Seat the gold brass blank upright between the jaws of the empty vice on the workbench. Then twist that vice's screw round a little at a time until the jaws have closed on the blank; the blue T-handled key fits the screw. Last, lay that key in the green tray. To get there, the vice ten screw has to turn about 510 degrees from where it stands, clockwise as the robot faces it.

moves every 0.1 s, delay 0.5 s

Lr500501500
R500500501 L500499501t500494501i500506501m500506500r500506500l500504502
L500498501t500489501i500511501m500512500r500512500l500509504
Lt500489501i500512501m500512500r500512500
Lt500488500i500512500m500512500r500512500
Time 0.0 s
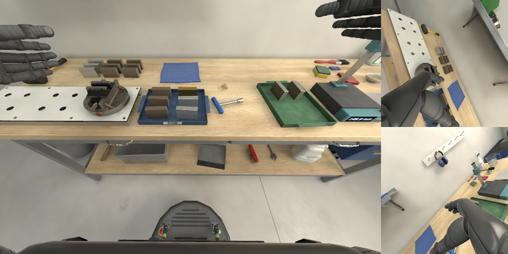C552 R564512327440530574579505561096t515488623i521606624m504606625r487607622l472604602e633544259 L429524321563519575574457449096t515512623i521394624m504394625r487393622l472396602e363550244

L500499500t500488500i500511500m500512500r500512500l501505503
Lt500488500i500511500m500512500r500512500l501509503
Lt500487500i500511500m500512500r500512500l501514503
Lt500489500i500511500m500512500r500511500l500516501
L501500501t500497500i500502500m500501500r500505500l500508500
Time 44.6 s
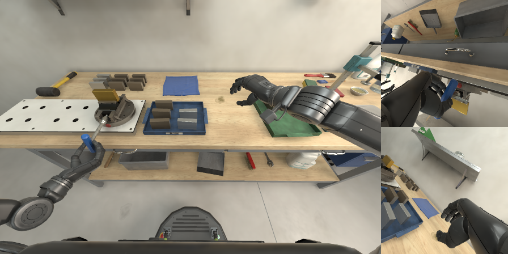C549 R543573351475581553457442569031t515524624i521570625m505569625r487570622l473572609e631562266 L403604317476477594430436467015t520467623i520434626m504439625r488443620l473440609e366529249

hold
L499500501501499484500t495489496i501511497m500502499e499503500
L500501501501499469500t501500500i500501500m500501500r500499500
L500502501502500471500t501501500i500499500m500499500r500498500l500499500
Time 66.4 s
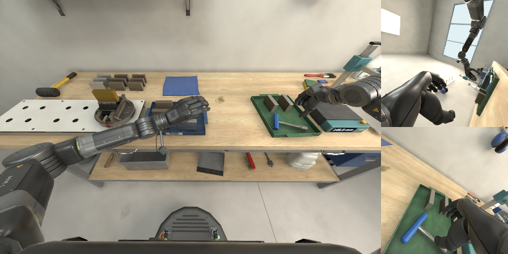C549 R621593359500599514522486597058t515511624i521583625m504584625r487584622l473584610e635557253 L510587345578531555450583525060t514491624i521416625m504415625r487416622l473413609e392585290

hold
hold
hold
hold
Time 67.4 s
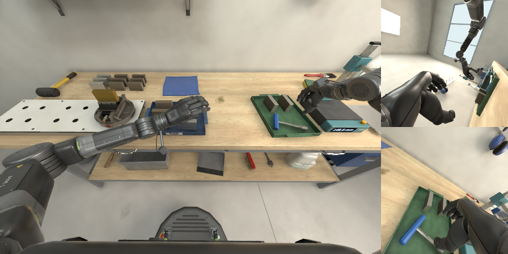C549 R621590359500599514522486597060t515509624i521584625m504584625r487585622l473587609e635556253 L510587345578531555450583525060t514491624i521416625m504415625r487416622l473413609e392585290

done
